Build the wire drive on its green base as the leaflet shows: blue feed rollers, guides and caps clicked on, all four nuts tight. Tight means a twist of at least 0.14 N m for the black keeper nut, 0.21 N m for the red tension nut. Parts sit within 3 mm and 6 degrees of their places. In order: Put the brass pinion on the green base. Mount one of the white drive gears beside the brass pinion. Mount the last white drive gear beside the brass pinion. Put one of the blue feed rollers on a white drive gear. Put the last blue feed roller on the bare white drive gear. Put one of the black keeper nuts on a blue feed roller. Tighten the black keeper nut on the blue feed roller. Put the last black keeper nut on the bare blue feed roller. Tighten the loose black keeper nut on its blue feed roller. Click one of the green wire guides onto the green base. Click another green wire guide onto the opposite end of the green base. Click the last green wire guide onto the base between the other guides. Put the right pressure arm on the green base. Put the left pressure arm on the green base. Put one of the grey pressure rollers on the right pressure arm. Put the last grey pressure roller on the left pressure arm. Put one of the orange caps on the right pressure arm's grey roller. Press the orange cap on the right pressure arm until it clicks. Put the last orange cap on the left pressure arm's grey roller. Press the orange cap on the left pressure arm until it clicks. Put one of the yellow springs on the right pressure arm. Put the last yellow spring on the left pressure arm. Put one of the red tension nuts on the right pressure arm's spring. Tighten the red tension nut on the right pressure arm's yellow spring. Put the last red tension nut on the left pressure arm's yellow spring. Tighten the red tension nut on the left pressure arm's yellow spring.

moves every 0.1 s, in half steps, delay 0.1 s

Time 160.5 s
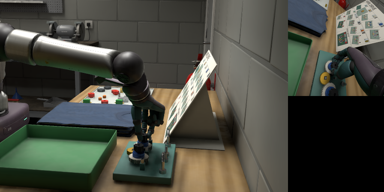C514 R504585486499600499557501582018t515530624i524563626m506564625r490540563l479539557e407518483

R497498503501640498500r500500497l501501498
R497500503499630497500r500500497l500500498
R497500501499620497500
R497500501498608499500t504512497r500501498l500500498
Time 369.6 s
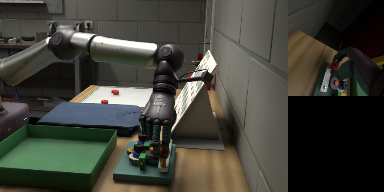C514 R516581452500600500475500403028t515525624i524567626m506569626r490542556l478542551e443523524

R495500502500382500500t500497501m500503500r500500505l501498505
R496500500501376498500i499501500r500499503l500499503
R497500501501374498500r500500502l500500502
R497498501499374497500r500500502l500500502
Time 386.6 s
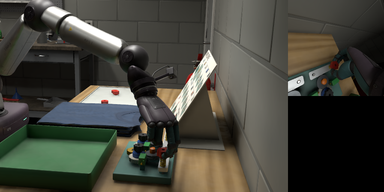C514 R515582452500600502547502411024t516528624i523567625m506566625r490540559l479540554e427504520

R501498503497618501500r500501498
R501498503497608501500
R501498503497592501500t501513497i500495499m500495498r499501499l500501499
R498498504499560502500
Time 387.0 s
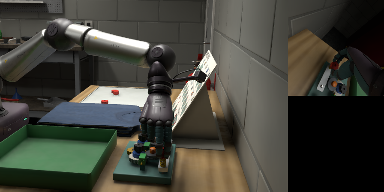C514 R516582452501600501482501402024t514527624i523566625m506566625r491541557l479540552e440518526

hold
Ri499495499r500501499l500501499
hold
hold
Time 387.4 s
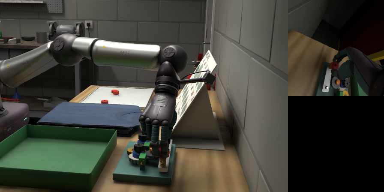C514 R516582452500600500463500407024t514528624i524567625m506566625r490542556l478541551e445529522

R497498501500498500500t502509498i499495499m500495498
R497498501500492500500t501503499i500498499m500498499
R497498501500474500500t500499500i500501500m500501500
R497498501500450500500t500497500i500503500m500503500
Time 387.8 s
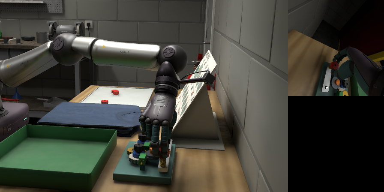C514 R516582452500600500466500406025t514527624i524567625m506567625r490542556l478542551e445529522

R497496503500420500500t499495500i500505500m500506500
R497498503500396500500t500493500i500506500m500507500r500499504l500500503
R495498502500382500500t501495500i500504500m500504500l500499503
R496500500500376500500t501498500r500498507l501498506
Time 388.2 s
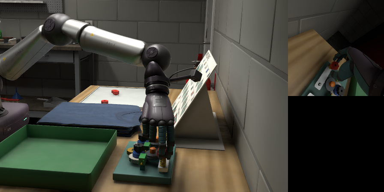C514 R516582453499600501512501401037t514521624i524573625m506573625r490542558l478542552e438514527

R497500501501374498500r500499505l500499504
R497498501499374497500r500499505
R498496499500374496500r500500502l500500502
R498494499500374496500r500500502
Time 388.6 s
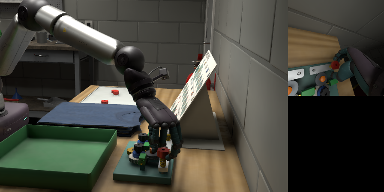C514 R515583453498600501575502434038t515520624i524573625m506574625r490540564l478540557e424503515

R497492497502374496500
R498492495502376496500l500500501
R496492494502386496500
R496496494502402496500
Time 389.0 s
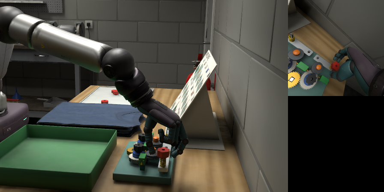C514 R516582453498600499600502500038t515520624i524573625m506574625r490540566l478540559e413510493

R495498496503436497500l501499501
hold
R496498500503490499500
hold
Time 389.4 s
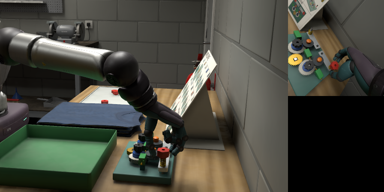C514 R516582452500600500594500535038t515520624i524573625m506574625r490540566l479539560e415524484

hold
hold
Rt500505500i500495500m500495500
hold
R498498504500502500500t500505500i500495500m500495500
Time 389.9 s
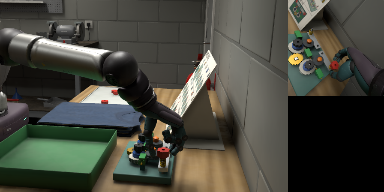C514 R515582452500600500593500536037t515521624i524573625m506573625r490540566l479539560e415524484

R498498504500504500500t500504500i500495500m500495500
R499498502500508500500t500504500i500495500m500495500
R497498501498514499500t500504500i500495500m500499500
R497498501498528499500t500502499i500499499m500498499e480470506
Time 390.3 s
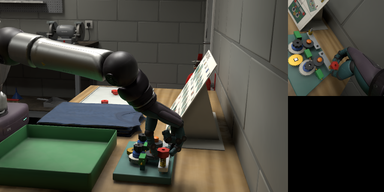C514 R515582452500600500594500534026t515526625i524566626m506567626r490540566l479539560e415523484

R497498501500548500500t501507498i499498499m500496498r500500499l500500499
R498498504500576500500t502509498i499496499m500494498r500500497l500500497
R498498504500602500500l501500497
R498498504498616499500r500500497
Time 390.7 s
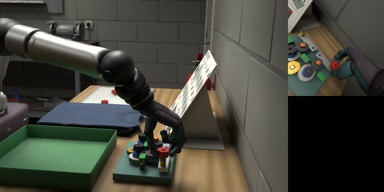C514 R515582452499600501600501510024t515527624i524566625m506567625r490540565l479539559e412516487

R498500504498622499500t502510498i499496499r500500497l501501497
R497500503498624499500t502511497i499495498m500494498
R497498503498626499500t502512497m500493498r500500497
R499498502497626501500r500500497l500500498
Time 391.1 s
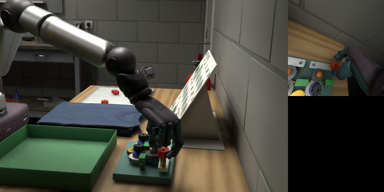C514 R515582452500600501583501444023t514528624i524565625m506567625r490540561l479540555e418503507

R499496502497626501500i499494498l500500498
R499496502497626501500
R499496502497624501500i499494499r500501498l500501498
R499496502497612501500
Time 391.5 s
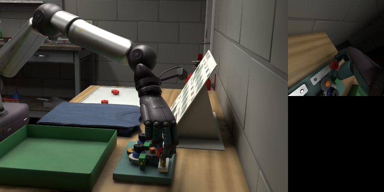C514 R515582452501600501525501403023t515528624i524566625m507567625r490540558l479540553e433509526

R499496502499594502500
R498498504499562502500r499501499l500501499
hold
hold
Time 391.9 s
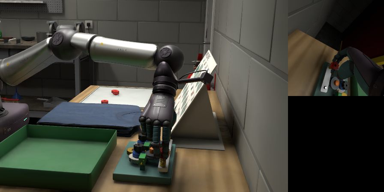C514 R516582452500600500468500405023t514528624i524565625m507567626r490541557l479541551e444527523

Rr500502499
hold
hold
R498498504500498500500t501506499i499497500m500496499
R499498502500492500500t500499500i500499500m500499500r500499500
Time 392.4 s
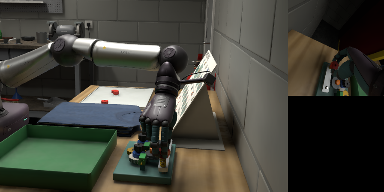C514 R516582452500600500464500407023t515528624i524565625m507567626r490543556l478542551e445530522

R497498501500474500500t500498500i500502500m500502500
R497498501500452500500t500496500i500504500m500504500
R497498503500424500500t500494500i500508500m500507500r500499502l500499501e453398527
R495498502500402500500r500499503l500499503
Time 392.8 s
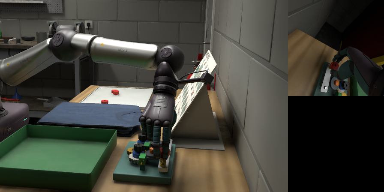C514 R516582452500600500476500403028t515525624i524568626m507569626r490542556l478542551e443524525

R495498502501388498500i500503499m500503499r500499507l501497504
R496498500501382498500m500500499r500499506l501498506
R497498501501380498500i499500500l500499503
R498498499499378497500r500500502l500500502
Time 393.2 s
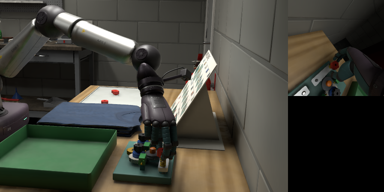C514 R515582453499600501535501406038t515520624i524573625m507574625r490540562l479539555e431507524

R498498499499378497500r500500502l500500502
R497496497499380497500
R497492497500380496500r500500502
R495492496502382496500l500500502
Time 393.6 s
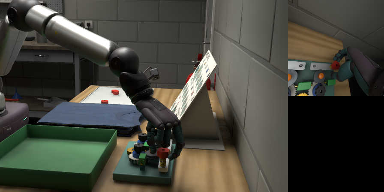C514 R516583453498600500587502451039t515520624i523574626m507574625r490540565l478539558e417503505

R496492494502392496500
R496494494502408496500
R495496496502440496500
hold
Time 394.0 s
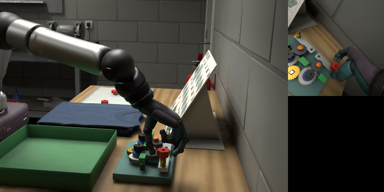C514 R516582453499600499599501513039t515520624i523574626m507574625r490540566l478539560e412516487

R496498500503490499500
hold
hold
R497498501500500500500
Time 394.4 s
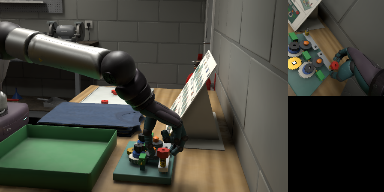C514 R515582452500600500597500526039t515520624i523574626m507574625r490540566l478539560e413520484

R497498501t500505500i500495500m500495500
hold
R498498499500502500500t500505500i500494500m500495500
R499498502500504500500t500504500i500494500m500495500
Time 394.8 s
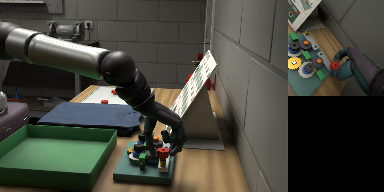C514 R515582452500600500597500526030t515524624i523569626m507570625r490540566l478539560e413520484

R499498502500508500500t500504500i500494500m500495500
R499498502498510499500t500504500i500499500m500495500
R497498501498520499500t501503499i500498499m500499499l501500499
R497498501500536500500t501509497i499496498m500498498r500500498l501501498
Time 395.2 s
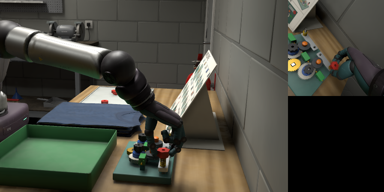C514 R516582452500600500598500522026t514526625i524567626m507566626r490540566l478539560e413519485

R497498501499560502500t502511497i499494498m499496498r500500497l501500497
R498500504499586502500t502508498i499495499
R498498504499604502500t502508498r500500497l501500497
R498500504498614499500t502509498i499494499m500496499r500500497
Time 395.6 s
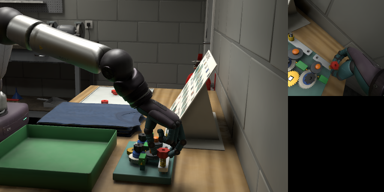C514 R515582452499600500599501485024t514527624i524566625m506566625r490540563l479539557e412511491

R498500504498618499500t502511498m500495499l501500498
R498498504498618499500t502512497i499493498m500495498r500500497l500500498
R499498502498618499500l500500498
R499496502497620501500m500494498r500501497l500500498e588546598
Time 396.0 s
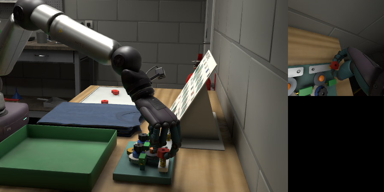C514 R515582452500600502567501426024t514528624i523566625m506567625r491540560l479539554e422503513

R499496502497620501500l500501498
R499496502497620501500
R499496502497614501500r499501499
R499496502498602504500
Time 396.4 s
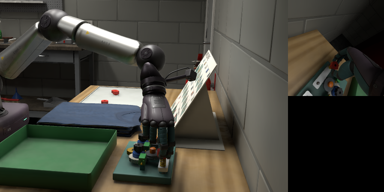C514 R516582452501600501505501400024t514527624i523566625m506566625r491541557l479540552e435511526

R499498502499576502500m500495498r499501499l500501499
R498498504499544502500
hold
Rt504513497r500501499
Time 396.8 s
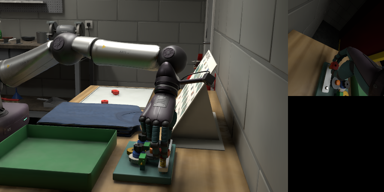C514 R516582452500600500464500407024t513527624i523565625m506566625r490542556l478541551e444529522

hold
hold
R497498501500496500500t501506499i500496499m500497499
R497498501500492500500t499500500i500499500m500499500r500499500
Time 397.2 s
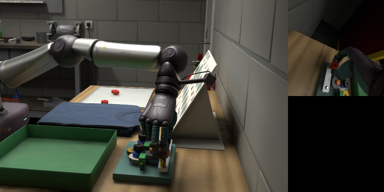C514 R516582452500600500463500407024t514527624i523566625m506567625r490542556l478541551e445530522

R497496501500474500500t499498500i500502500m500502500
R497498501500452500500t500496500i500504500m500504500
R497498501500424500500t500494500i500506500m500506500r500499502l500499501
R497500503500402500500t501495500m500505500r500499504l501497503
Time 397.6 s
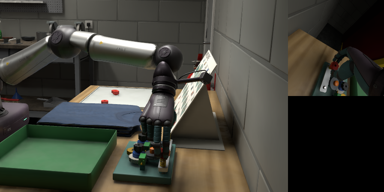C514 R516582452500600500480500402030t514524624i524569625m506569625r490541556l478541551e443524525

R495498502500388500500t501497500r500499507l500498505
R495500502500382500500
R496500500501382498500r500500504l500500503
R497500501501380498500r500500503
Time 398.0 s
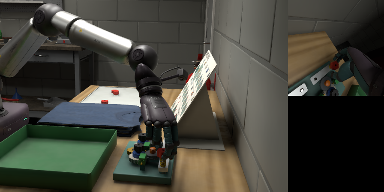C514 R515582453499600501543501410038t515520624i524573626m506573625r490540563l478539556e432508525

R498498499501380498500l501500502
R498494499499380497500r500500502
R497492497500382496500l501500502
R497492497502384496500
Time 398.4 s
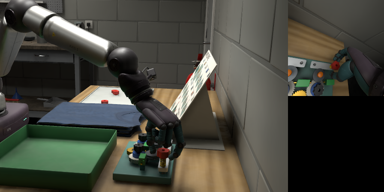C514 R515583453498600500591502458038t515520624i524573626m506573625r490540565l479539558e418504506

R496494494502392496500l500500501
R496496494502408496500
R495498496503440497500
R495498498503470497500
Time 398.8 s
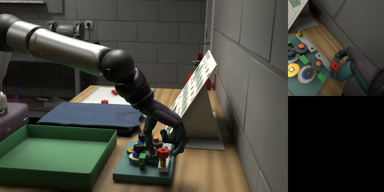C514 R516582452499600499599501516038t515520624i524573626m506573625r490540566l479539559e412515488

R496498500503490499500
hold
hold
hold
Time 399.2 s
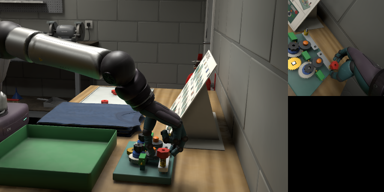C514 R515582452500600500597500524038t515520624i524573626m506573625r490540566l479539559e413520485

R499498502t500505500i500495500m500495500
R499498502500502500500
R499498502500504500500i500494500m500495500
Rt500504500i500494500m500495500
R497498501500508500500i500494500m500495500
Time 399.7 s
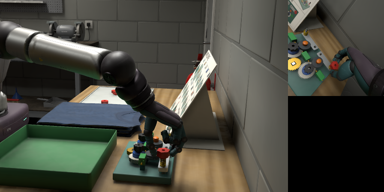C514 R515582452500600500597500523029t515524624i524568626m506569625r490540566l479539559e413520485

R497498503500514500500t500503500i500499500m500495500
R497498503500532500500i499497499m500499499
R497498503500552500500t501507498i499495498m500497498r500500499l500501499
R498500504499580502500t502511497i499492498m500495497r500500497l501500497
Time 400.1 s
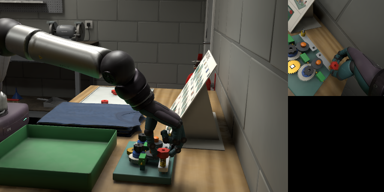C514 R516582452500600500599500516025t514526624i524566626m506566626r490540566l479539559e412517486

R498500504499604502500t502512497m500494498
R498500504497618501500r500500497l501501497
R497500503498624499500r500500497l501500497
R497498503498620499500t503510498m499494498e580484634
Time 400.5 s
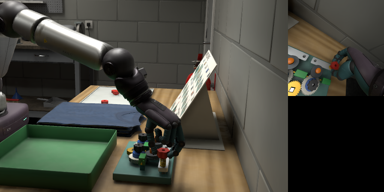C514 R516582452499600501593502463023t514527624i524565626m507566625r490540563l479539556e415505501

R497498501498610499500t504510498r500500497l500500498
R499496502497584501500
Ri498492498r500501497l500501498
R499496502497520501500
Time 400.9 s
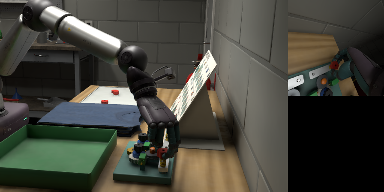C514 R516582452500600501553501415023t515528624i525566626m506566625r490540560l479540553e427504520

hold
Rr499501498l500501499
hold
R497498503t502507499i499494499m500496499r500501499
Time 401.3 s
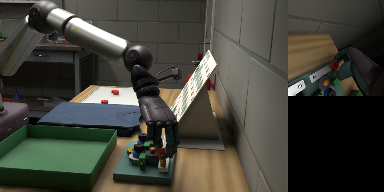C514 R516582452500600500545500411023t515527624i524566626m506566625r490541557l479541552e429505522

R497498503500498500500t501502500i500498500m500499500r500500501l500499500
R497498503500490500500t500499500i500501500m500501500r501499501l500499501
R497498501500472500500t500496500i500503500m500503500
R497500501500450500500t500494499i499506499m500505499
R497500501500424500500t500494500i499508499m500507500r499500503l501499502
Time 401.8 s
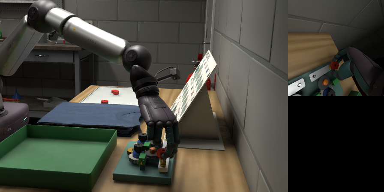C514 R515582453500600500550501414027t515526624i524568626m506568625r491541558l478540552e428504521

R498500499500404500500i500505499r499499504l501499505
R498498499501390498500i500502500m500502500
R499494497501386498500i500499500r500501504
R497494497502384496500r500501504l500500502
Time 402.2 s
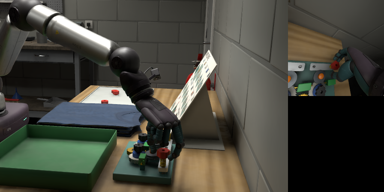C514 R515583453498600500586502448039t514520624i524574625m506575625r490540561l479539556e418503506

R497492497502386496500l500500502
R497494497502396496500
R497496497502412496500r500500501l500500502
R496500498503444499500l500500501
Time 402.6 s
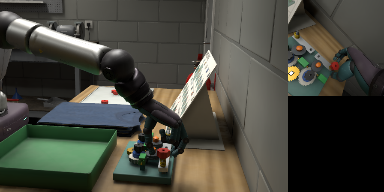C514 R516582453499600499599501511039t514520624i524574625m506574625r490541565l479539559e412515488

R496500500503472499500
hold
R497498503
hold
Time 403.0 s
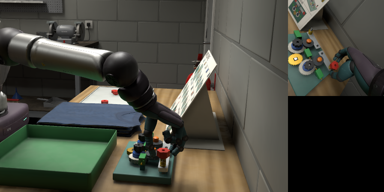C514 R515582452500600500594500535039t514520624i524573625m506574625r490541566l479539560e415524484

Rt501501500i500499500
Rt501505500i500495500m501496500
hold
Ri500495500m500496500
Rt500504500i500495500m500496500
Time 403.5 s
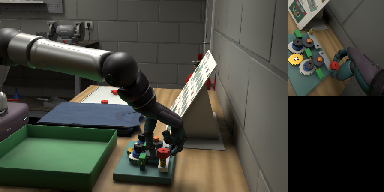C514 R515582452500600500594500535032t515523624i524570625m507571625r490541566l479539560e415524484

Ri500495500m500496500
Rt500503500i499500500m500496500
Rt500499500i500499500m499500500
Rt500509498i499495499m500496499r500500499l500500499
Rt501517495i499490497m500493497r500500497l501500497
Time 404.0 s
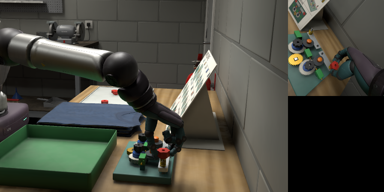C514 R515582452500600500594500535027t515526624i524567626m506568625r490541566l479539559e415524484

Rm500492497
R499498502500512500500i499490497m500492497r500500497l501501497
R499498502500528500500t501516496r500500497l501501497
R499496502500550500500
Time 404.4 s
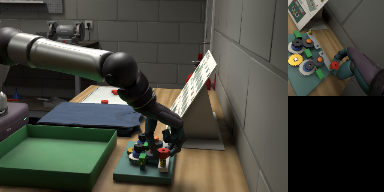C514 R515582452500600500595500532023t515528624i524565625m506567625r490541562l479539556e415524484

R499496502498570499500r500500497l500500498
R497496501498578499500t504517495l500500498
R497498501498574499500t505519494m499491497r500501497l500500498
R497498501498566499500t506520494i498490498m499490497l500501498
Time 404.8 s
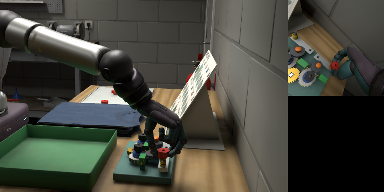C514 R515582453500600500600500494023t513528624i524564625m507567625r490541559l479540553e411513489

R497498501500560500500t506522493i498489497m499489496r500501498
R497498501500560500500t507523492
R497498501500560500500i497488496r499501499l500501499
R497498501500560500500r499501499
